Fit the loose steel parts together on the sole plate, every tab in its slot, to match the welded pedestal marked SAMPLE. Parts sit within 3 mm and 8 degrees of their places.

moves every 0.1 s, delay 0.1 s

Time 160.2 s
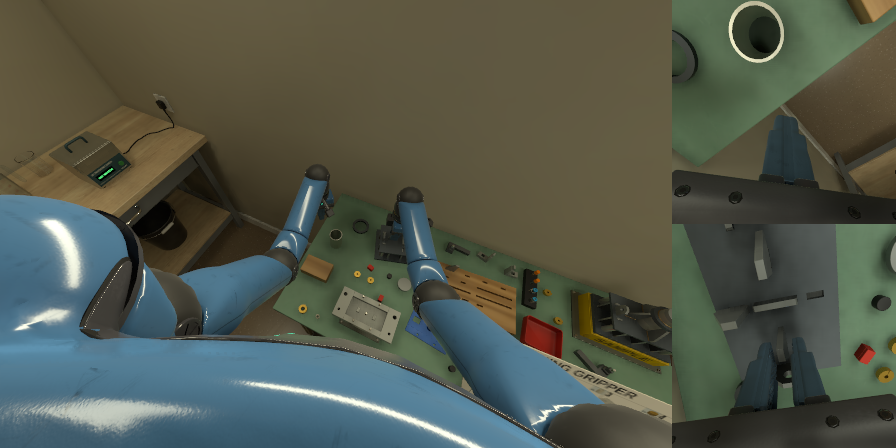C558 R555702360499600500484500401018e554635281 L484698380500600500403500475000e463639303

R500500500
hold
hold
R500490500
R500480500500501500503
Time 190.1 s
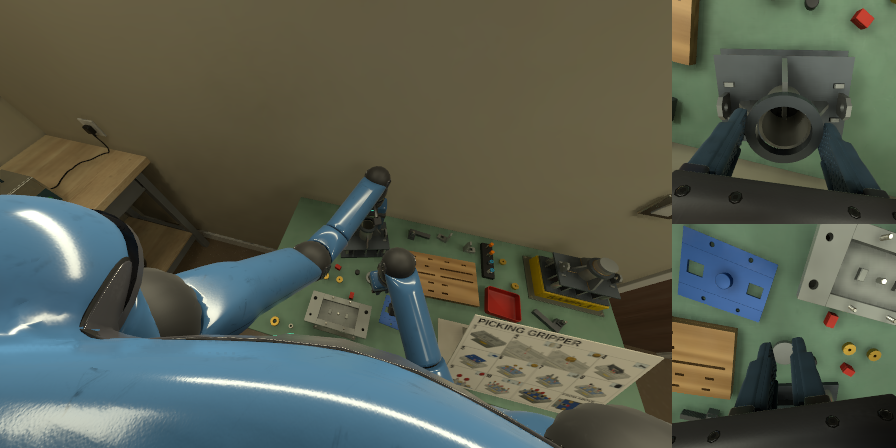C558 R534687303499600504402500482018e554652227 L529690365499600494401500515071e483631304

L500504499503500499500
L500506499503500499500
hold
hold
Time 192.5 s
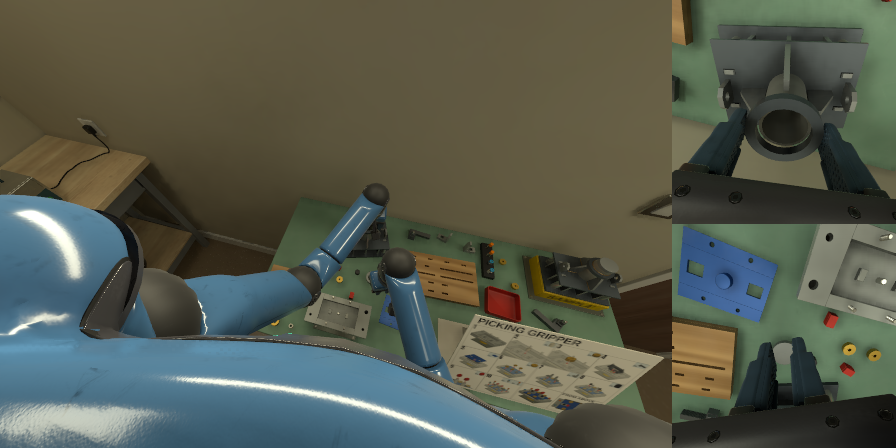C558 R534687303499600504402500482018e554652227 L529690365503598519401500514071e477640292

L500501501499500500500
L500502501498500500500
L500503500497500500500
L500503500496500500500
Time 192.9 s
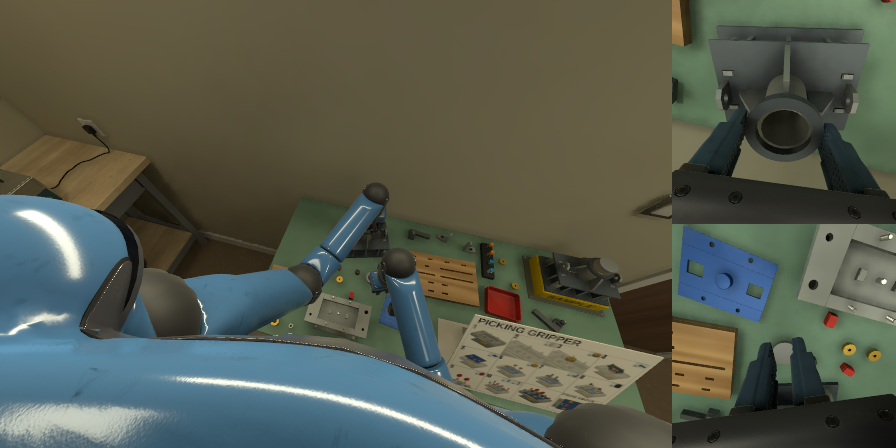C558 R534687303500600504402500482018e554652227 L529691365503599517401500514071e478640292

hold
hold
hold
L500505499499500500500
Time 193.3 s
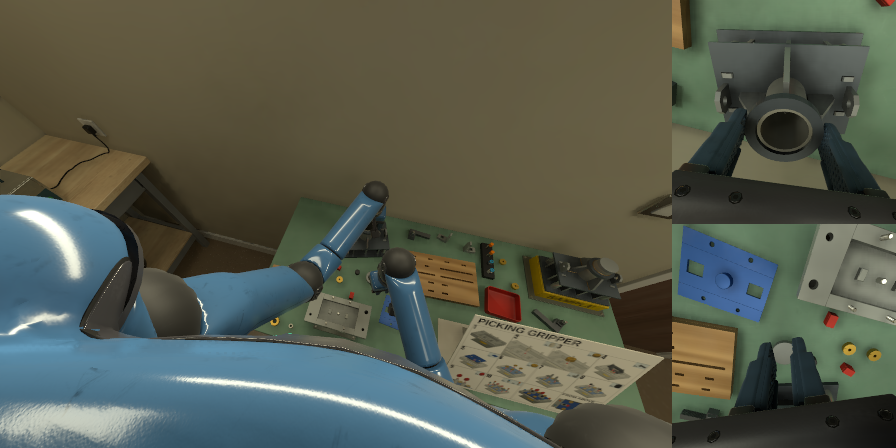C558 R534687303499600504402500482018e554652227 L529692365503599514401501514071e478639294

L500510499498500501500
L500510500
L500508500500501500513
L500504500
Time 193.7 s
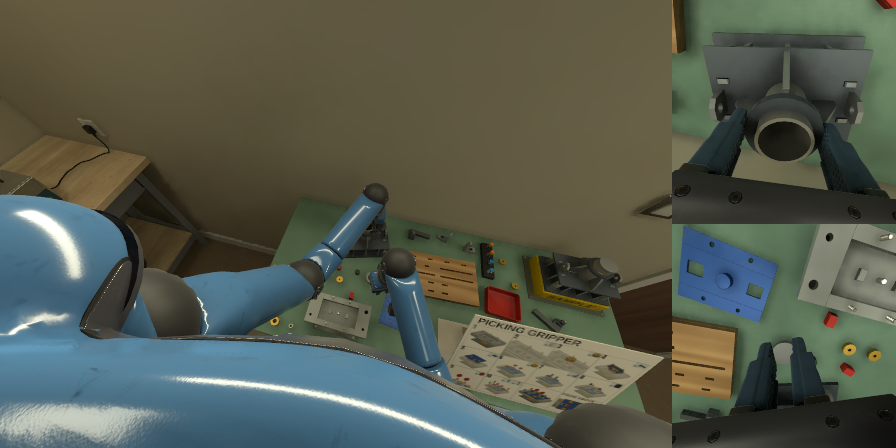C558 R534687303499600504402500482018e554652227 L529696365502599512401500514071e479638295

hold
hold
hold
hold
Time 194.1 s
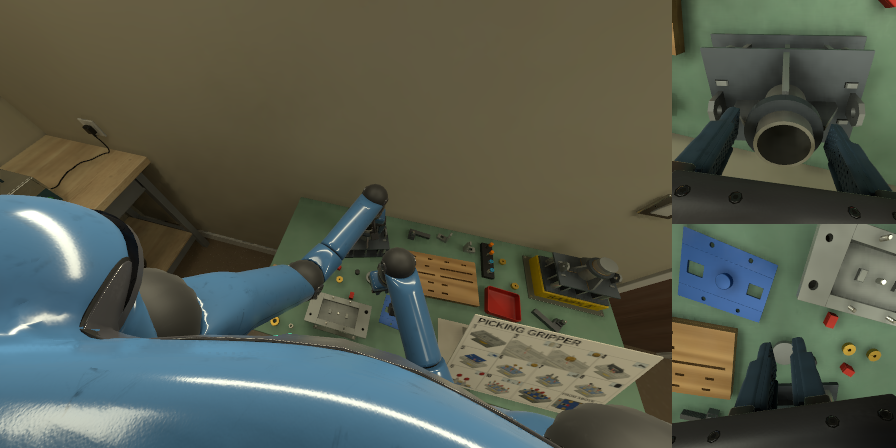C558 R534687303500600504402500482018e554652228 L529697365502599512401500515084e479638295

hold
hold
hold
hold
hold
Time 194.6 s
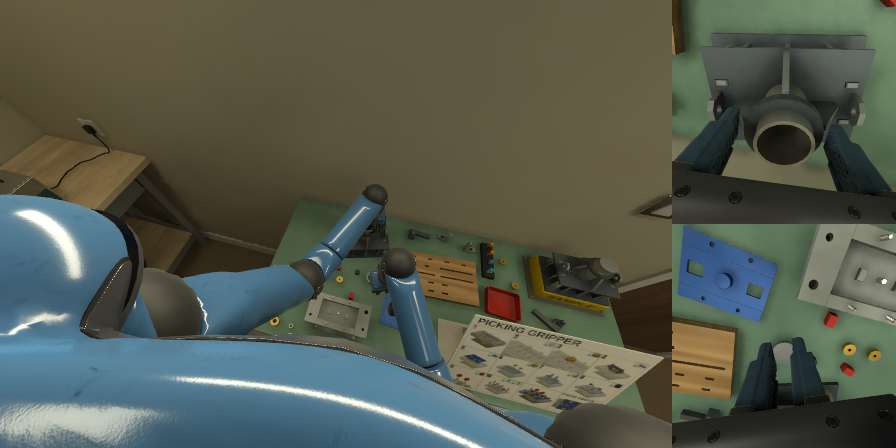C558 R534687303500600504402500482018e554652227 L529697365502599512401500515084e479638295

L500500500
R501500500
hold
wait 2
R508498501501503500500 L500492500500500500492
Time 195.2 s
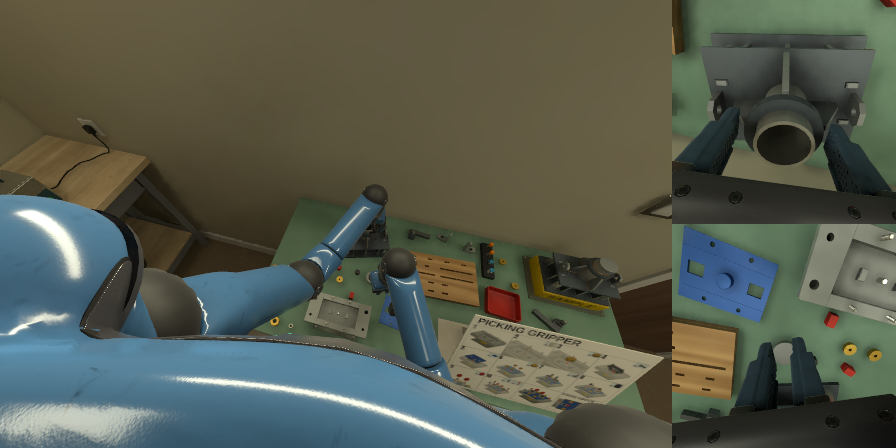C558 R534687303499600504402500482018e554652227 L529697365502599512401500515084e479638295

R518496503502507500500 L499485498
R530493505503511501500 L497488487498504501500
R540491507503515501500 L495496474496510502500
R547490508504517500500 L495503462495517503500
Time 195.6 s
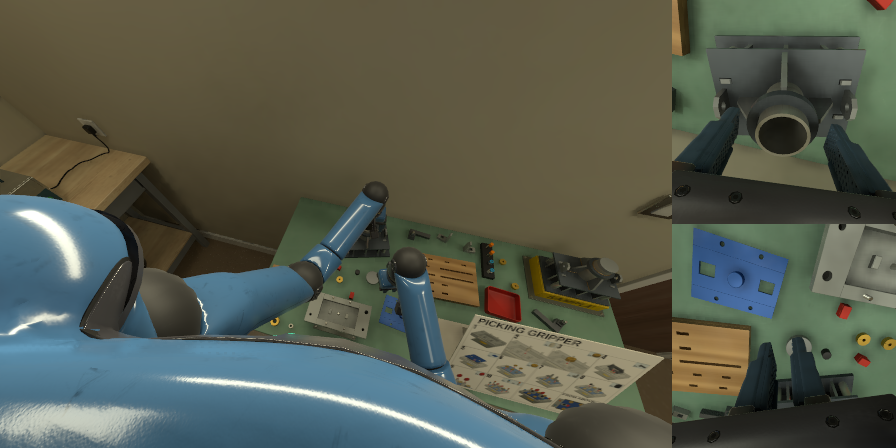C558 R544685305499600507400499495018e554652226 L528692361502599510402500519076e477641291

R551489510504518499500 L496506455495522504500
R552488510504519499500 L501510453495525504500
R553488509503518499500 L507515455495527503500
R553489509503517498500 L511519459496528502500
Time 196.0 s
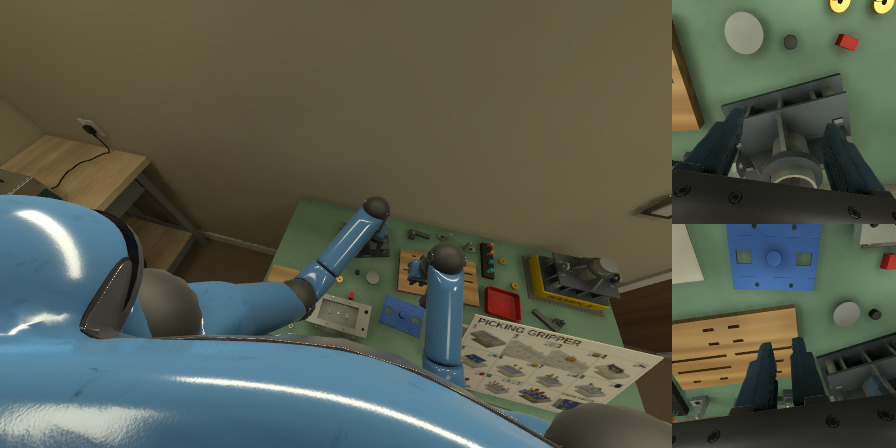C558 R564681309501599512402499519018e554652228 L527695345499600504412497547076e474645284

R552490508503516498500 L513521464497526500500
R545491506502513499500 L513519471498521499500
R537492505501511499500 L511517478499516499500
R526494504501508498500 L507515487500510499500
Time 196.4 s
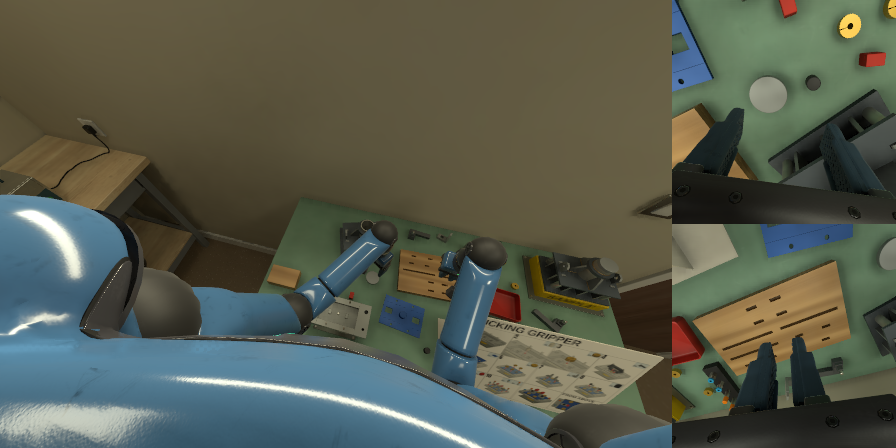C558 R587676312505599515410498543018e557651237 L533704328499600500438499579076e472647275

R517496502501505499500 L503512494500504499500
R508497501 L500506498
R502499501
L500500500
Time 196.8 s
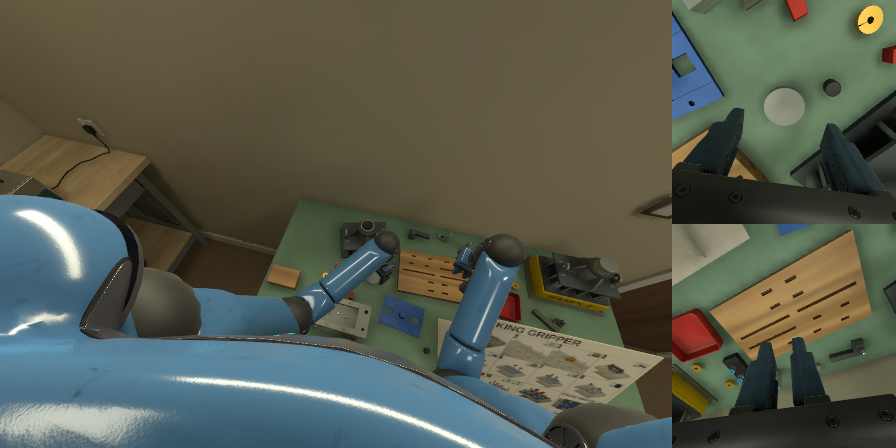C558 R594674313507598516413498549018e559651239 L534709325500600500443500582076e472647275

hold
L500501500
L499508500
L499516499
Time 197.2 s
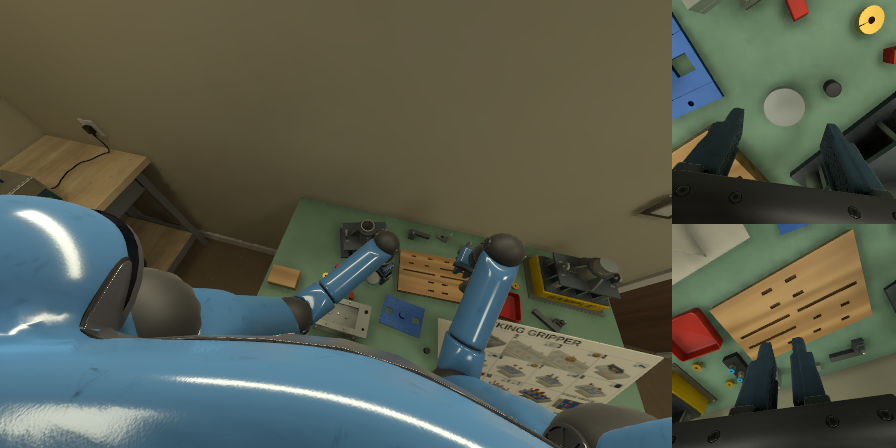C558 R594675313507598516413499549018e559651239 L534710325500600500443500582076e472647275

L500522500
L500525500
L499521500
L500514500
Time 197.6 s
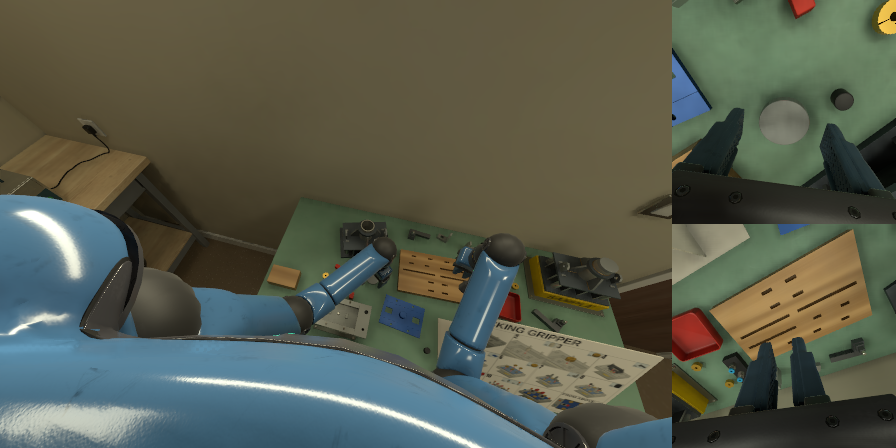C558 R594674313508598516413499549018e559651239 L534719325500600500443500582076e473647275

L500507500
hold
hold
L500499500500500500464
hold
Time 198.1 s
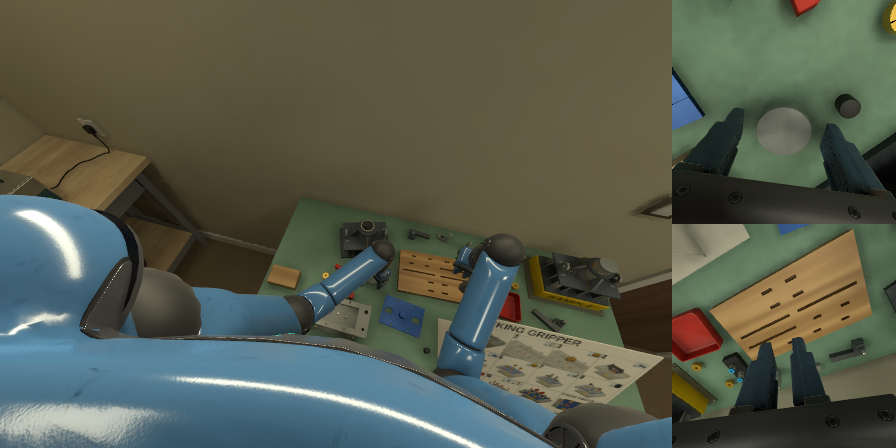C558 R594675313507598516413499549018e559651239 L534722325500600500443500582076e473647276

hold
hold
hold
hold
hold
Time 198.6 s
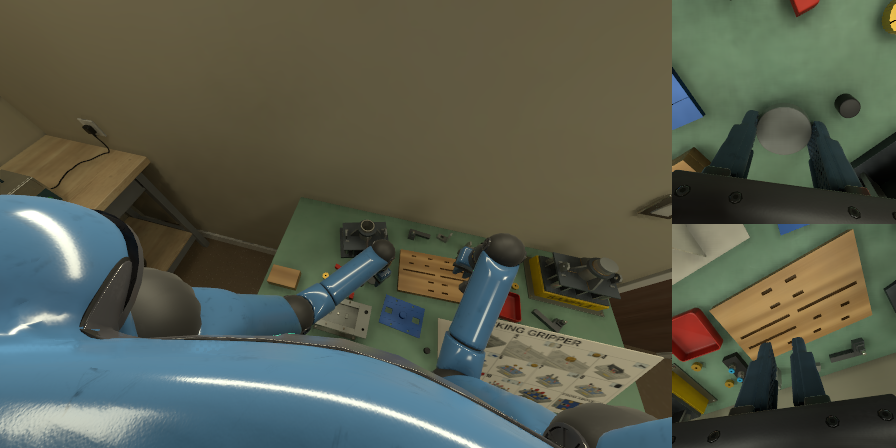C558 R594675313507598516413499549018e559651239 L534722325500600500443500582050e473647276

hold
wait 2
L500491500
L500481500
L500469500
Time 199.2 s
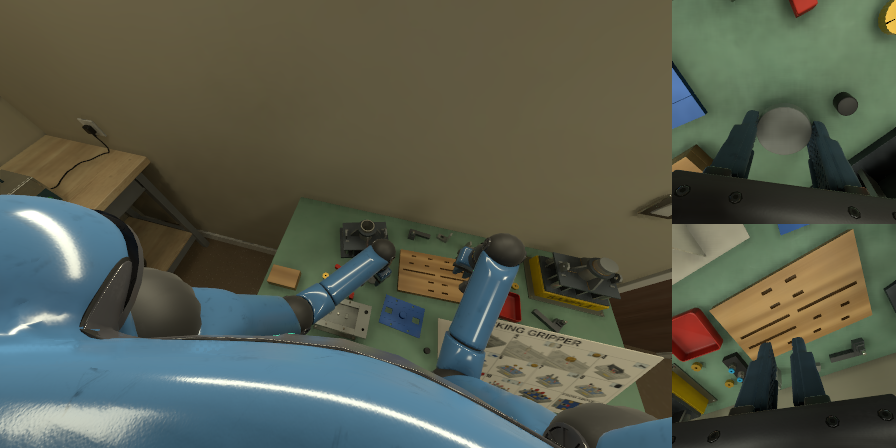C558 R594675313507598516413499549018e559651239 L534718325500600500443500582050e472647275

L500460500
L498456507500499500500
L497455517500498500500
L496456528500496500500
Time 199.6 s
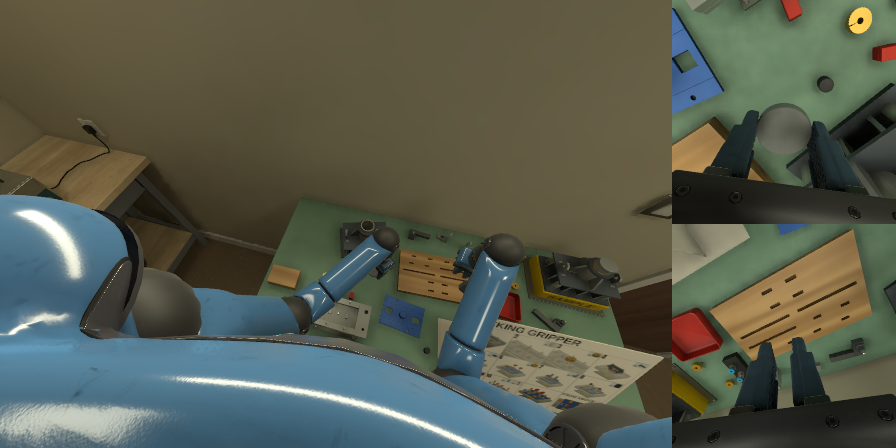C558 R594674313507598516413499549018e559651239 L533703327500600500442500582050e472647275

L495458536500495501500
L495463542500495501500
L496469546500496500500
L496478549500497500500
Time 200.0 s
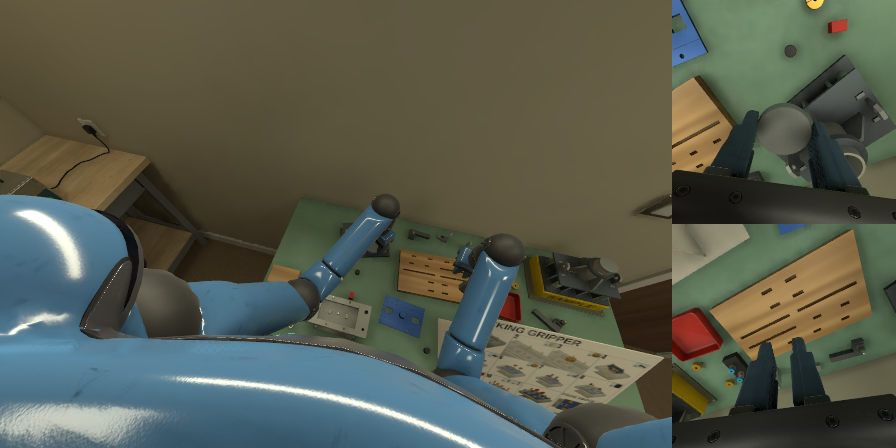C558 R594675313507598516413499549018e559651239 L531686344500600500437500578050e477643285

L496487548501497500500
L495498540501498501500
L494507530500498501500
L496512516
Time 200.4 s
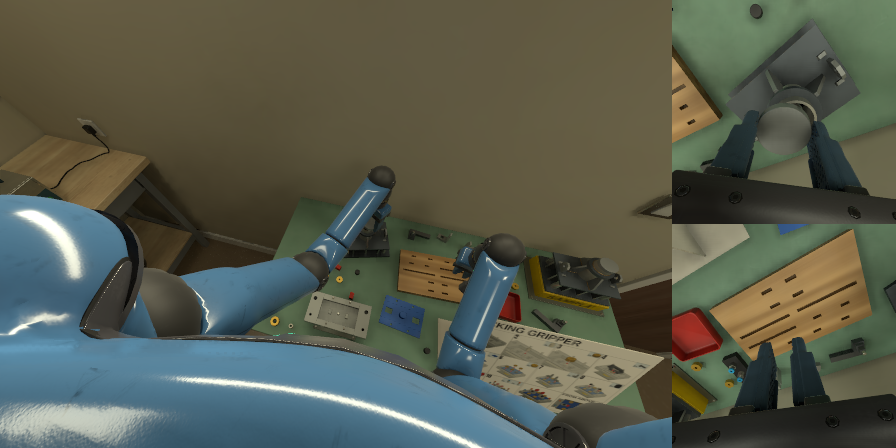C558 R594675313507598516413499549018e559651238 L529683364499600499434500575050e482634300

L498512504
L500507499
hold
hold
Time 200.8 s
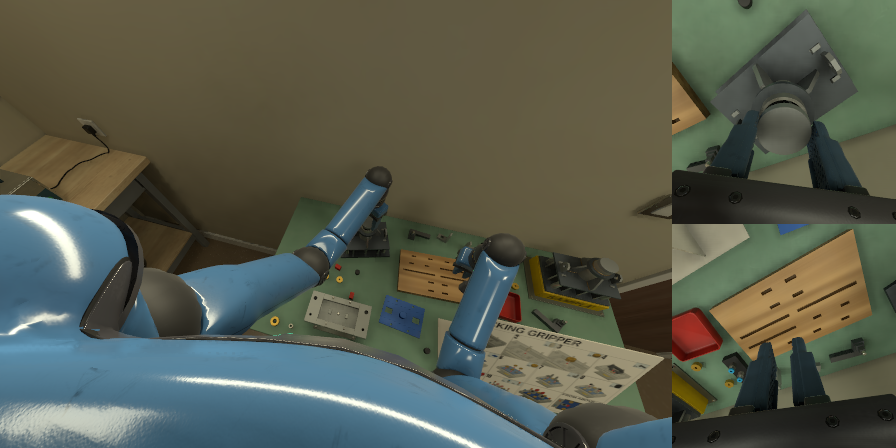C558 R594675313507598516413499549018e559651239 L529687365499600500433499575050e482634301

hold
L500503499499500500500
L499506499
L499507500
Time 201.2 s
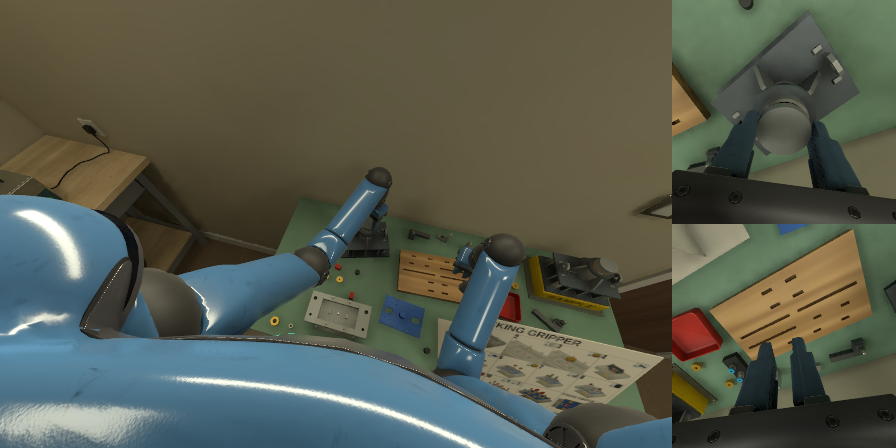C558 R594675313507598516413499549018e559651239 L529688365499600499433500575050e482633301

L500506499
L500503499
hold
hold
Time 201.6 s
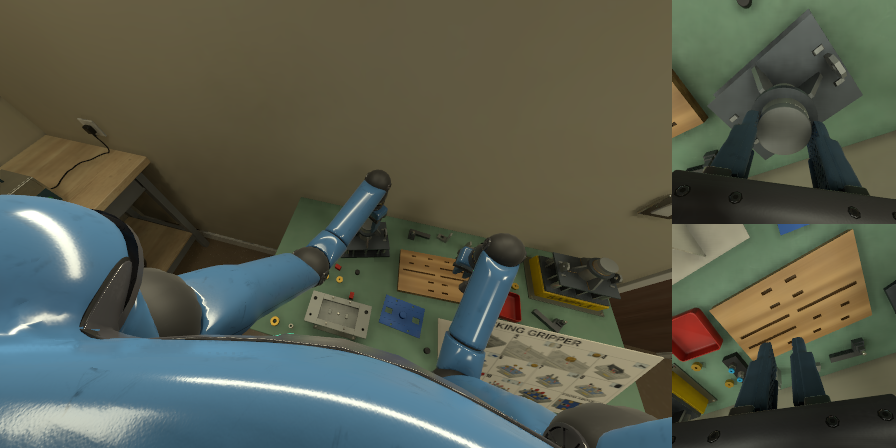C558 R594674313507598516413499549018e559651239 L529690365499600499433500575050e482634301

L500500499499500501513
hold
hold
hold
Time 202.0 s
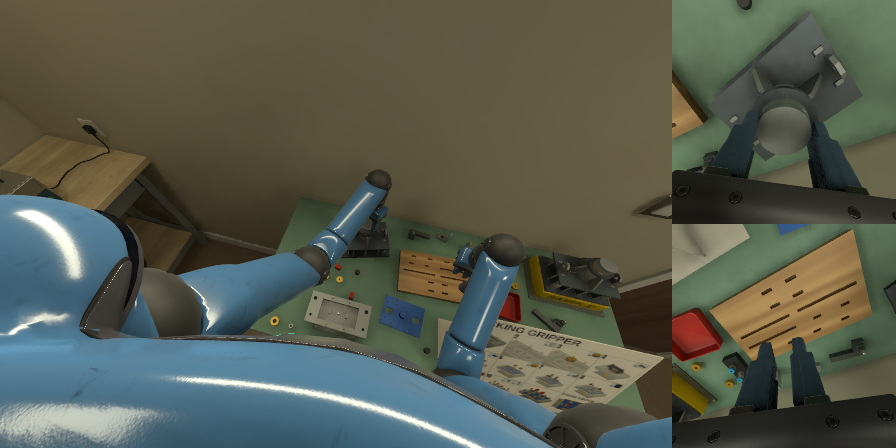C558 R594675313507598516413499549018e559651239 L529690365498600499433500575050e483633301

hold
L500500500
hold
hold
R506494498501502499500 L500492500500500500531
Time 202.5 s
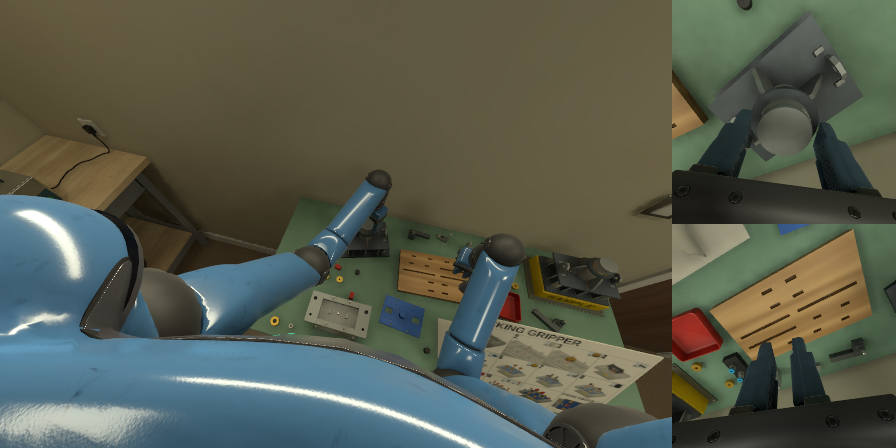C558 R594675313507598516413499549018e559651239 L529690365498600498433500575063e483633302

R513488496503504498500 L501484499
R520482494506506497500 L510481493500503500500
R525477491507508496500 L522483486500506500500
R525477489507508496500 L535489481500508500500
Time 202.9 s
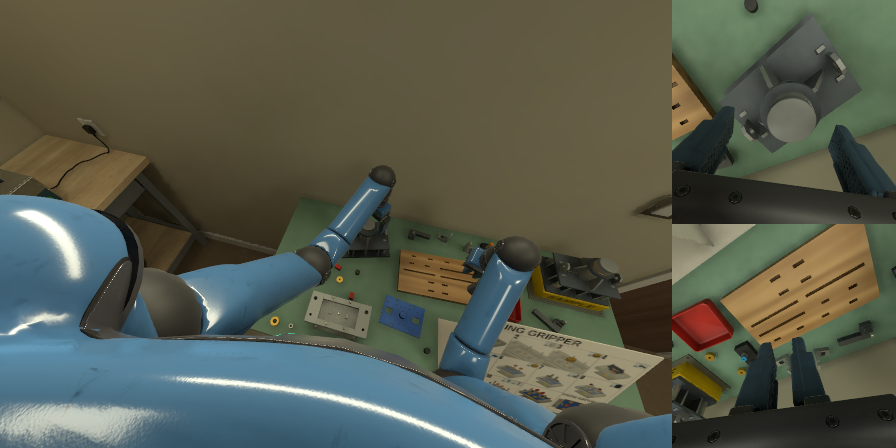C558 R602667311513597522417498556018e560651238 L534683362498600499437500578094e485632301

R522480490506507496500 L543496478500510500500
R516485492504505497500 L547503478501510499500
R511489495503503498500 L547507478501510498500
R505495498 L544509477501509498500
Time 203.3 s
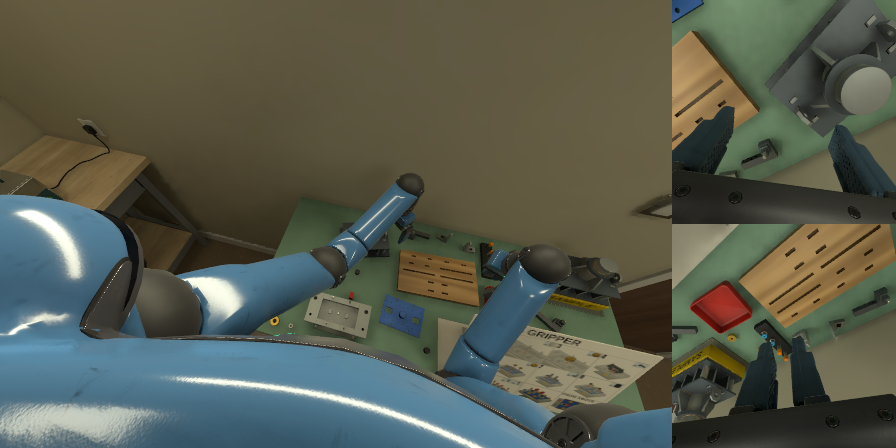C558 R609660307519594528422498562018e560651238 L550683354499600500447499585094e492629299

R501499499500501499500 L541509476500509499500
R499500500 L533507477500508499500
L526505480500506499500
L517503484500504499500
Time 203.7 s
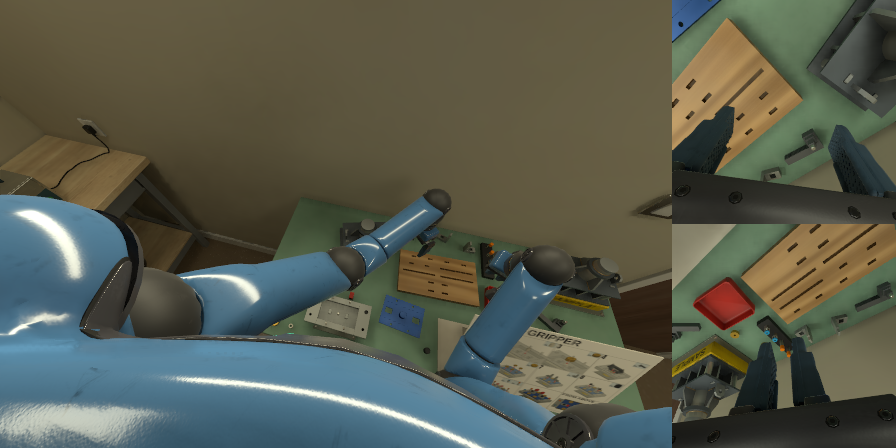C558 R610660307520594528422498563018e560651237 L567687344500600500459500591094e502624296

L511500489500503500500
L504500494
hold
hold
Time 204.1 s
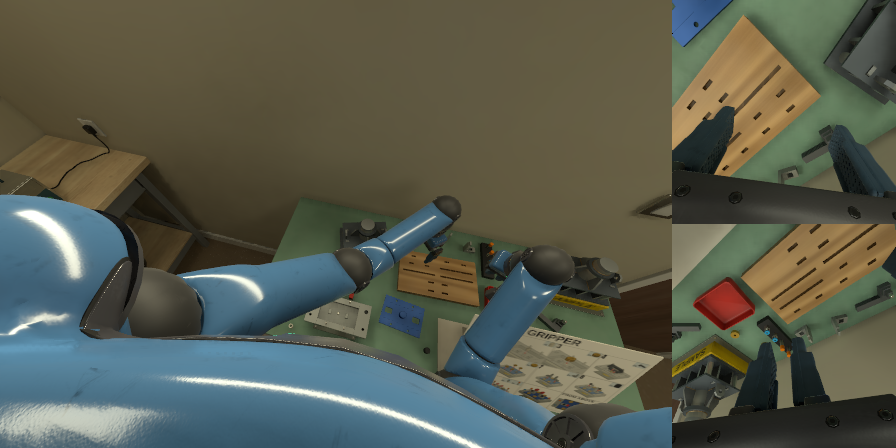C558 R610660307520594528422498563018e560651237 L571687340500600500462500593094e505622295

hold
L500500500
hold
hold
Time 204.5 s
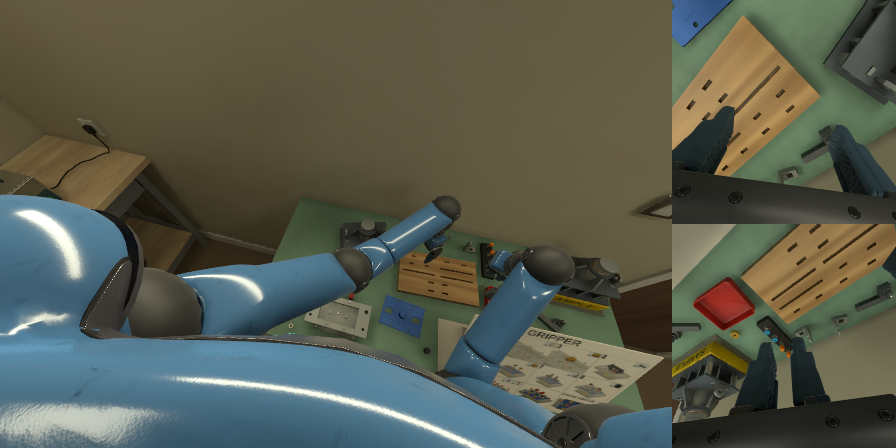C558 R610660307520594528422498563018e560651237 L571687340500600500462500593094e505622295

hold
hold
hold
hold
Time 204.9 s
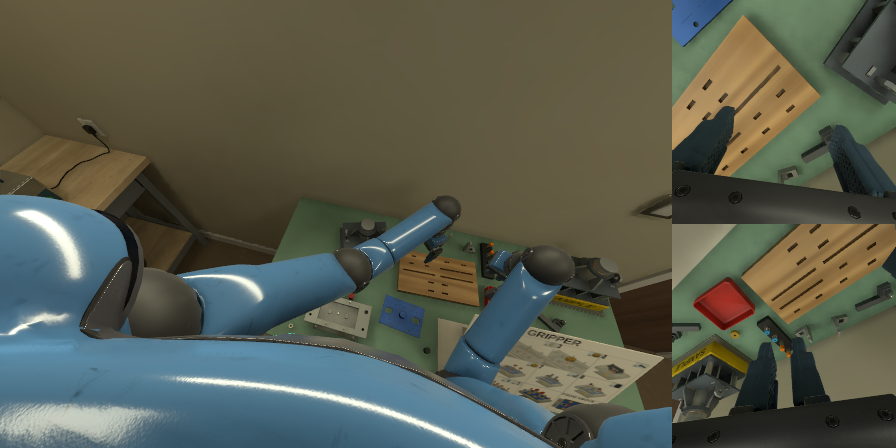C558 R610660307520594528422498563018e560651237 L571687340500600500462500593094e505622295

done
